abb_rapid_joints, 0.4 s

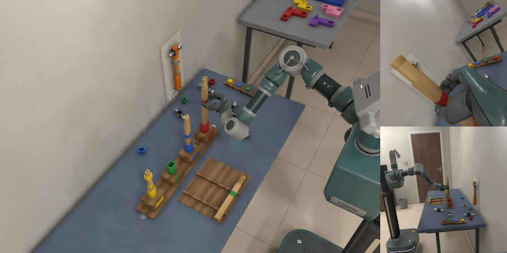R joints 105 16 -134 98 -149 95 35, 680 -120 248, 97 4 -24, 4 -100 -1, 24, tips 15 28 124, 24 67 125, 6 67 125, -10 43 56, -22 42 51. Torso joints 613. Base. Camera 96 801 1304, 39 -54 -74, -83 -55 -4
MoveAbsJ [105.3,16.5,-134.4,98.1,-148.6,95.2,35.0], vmax, fine, tool0;
g_MoveTo 23.7;
Set_thumb [14.9,28.2,123.8];
Set_index [23.6,66.8,125.3];
Set_middle [6.0,67.0,125.2];
Set_ring [-9.9,42.9,56.2];
Set_little [-21.7,41.5,50.6];
Set_torso [613.0];
Set_base [0.0,0.0,0.0];

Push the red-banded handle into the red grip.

MoveAbsJ [100.7,15.1,-135.6,95.1,-150.8,95.0,37.5], vmax, fine, tool0;
g_MoveTo 8.4;
Set_thumb [20.9,70.4,102.7];
Set_index [20.3,42.8,116.3];
Set_middle [4.8,43.9,114.1];
Set_ring [-10.1,42.7,56.0];
Set_little [-21.4,41.5,50.6];
Set_base [0.1,0.1,0.0];
